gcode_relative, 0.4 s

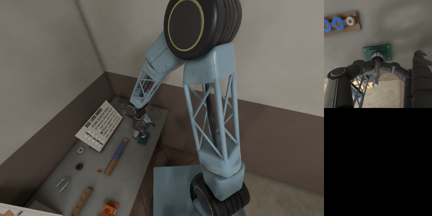R 428 314 73, -4 1 -100, 84 -54 -4, 12, tips 0 -20 158, 30 103 174, 0 15 161, -30 95 176. Base. Camera 17 200 819, 64 -3 -76, -4 -100 0

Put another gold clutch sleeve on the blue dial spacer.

G91 G1 X0.0 Y0.2 Z-0.4 A0.0 B0.0 C0.0 S11.9
M100 (thumb) 0.0 -6.0 2.5
M100 (index) 0.0 -4.0 3.5
M100 (middle) 0.0 8.2 3.5
